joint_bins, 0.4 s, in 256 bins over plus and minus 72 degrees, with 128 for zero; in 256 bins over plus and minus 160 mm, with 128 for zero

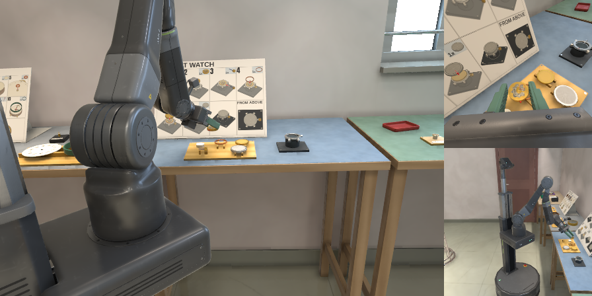R joints -38 44 121 -143 43 -11, 485 281 89, 82 12 -56, 14 -99 0, 38. Torso joints 459. Base. Camera -140 -561 403, 58 73 -36, 77 -63 -4

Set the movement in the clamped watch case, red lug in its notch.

126 129 120 168 130 113 85 128 128 128 128
